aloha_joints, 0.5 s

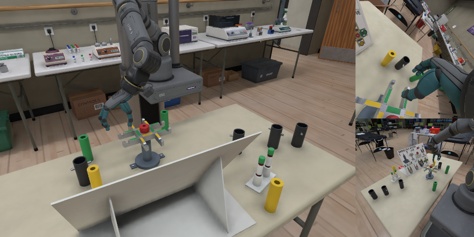R joints 64 40 45 96 -72 70 118, 419 -313 178, 1 1 -100, -29 -96 -1, 54, tips 12 6 104, 18 72 106, 3 73 105. Torso joints 563. Base. Camera 1035 -455 542, -75 43 -49, 50 86 -1
[1.115, 0.699, 0.791, 1.682, -1.250, 1.217, 2.057, 0.67, 0.012, 0.006, 0.104, 0.018, 0.072, 0.106, 0.003, 0.073, 0.105, 0.563, 0.000, 0.000, 0.000]

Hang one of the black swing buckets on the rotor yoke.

[1.208, 0.912, 0.706, 1.389, -1.374, 1.029, 1.727, 0.67, 0.012, 0.006, 0.104, 0.018, 0.072, 0.106, 0.003, 0.073, 0.105, 0.564, 0.000, 0.000, 0.000]
